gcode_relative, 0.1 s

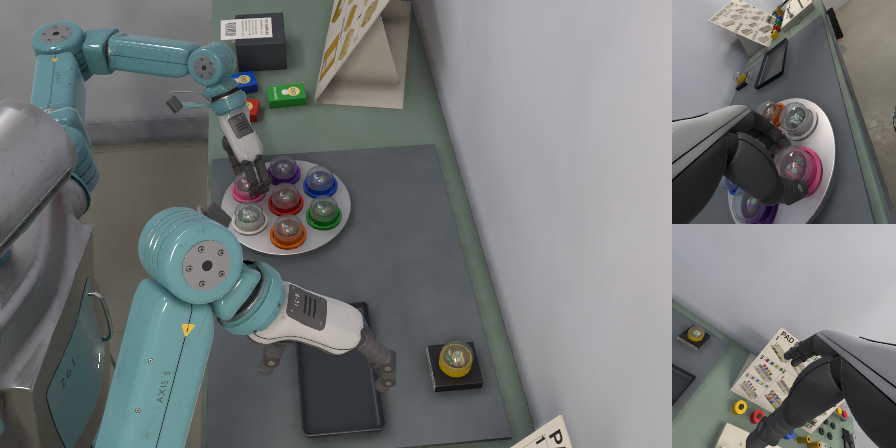R 541 -171 1231, 0 0 -100, 100 0 0, 96, tips 15 -12 123, 21 106 124, 4 106 125. L 348 411 903, 0 0 -100, -64 77 0, 45, tips 15 -17 124, 21 -76 125, 4 -76 125. Base. Camera 581 -563 1896, -5 66 -75, 100 6 0

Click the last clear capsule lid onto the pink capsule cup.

T2 G91 G1 X0.0 Y0.0 Z-2.8 A0.0 B0.0 C0.0 S29.0
